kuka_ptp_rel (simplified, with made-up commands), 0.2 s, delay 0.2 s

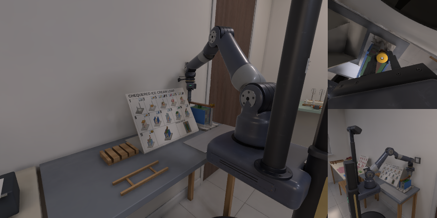R joints 18 51 58 0 71 -67, 601 -177 172, -1 0 -100, 75 -66 -1, 36. Torso joints 526. Base. Camera -186 622 385, 78 -57 -25, -59 -81 0

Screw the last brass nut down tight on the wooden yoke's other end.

PTP_REL {A1 -0.01, A2 -0.40, A3 0.69, A4 -0.13, A5 -0.76, A6 -23.86}
